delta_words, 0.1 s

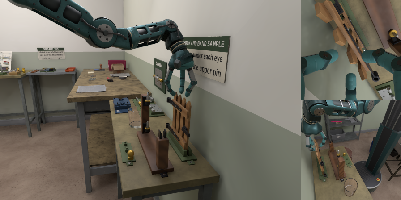R 120 195 762, 3 100 1, -69 1 72, 42, tips 0 -31 152, 24 14 152, -24 14 152. Camera 1277, 0 29 96, 100 -1 0

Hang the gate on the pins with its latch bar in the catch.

R left 1 down 19 tipaway 0 open 4t500500499i503502501m498502501
